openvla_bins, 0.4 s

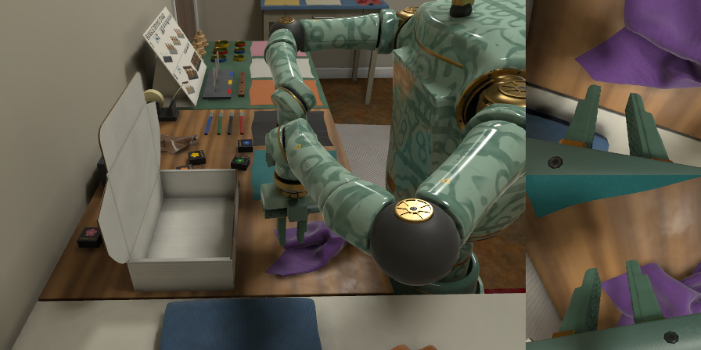R 62 18 941, 0 82 58, 100 1 0, 26. L 56 122 797, 1 83 56, 99 -11 13, 26. Base. Camera 648, 0 -82 -57

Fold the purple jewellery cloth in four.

124 144 104 128 128 128 59 119 132 124 128 151 145 59 128 128 128
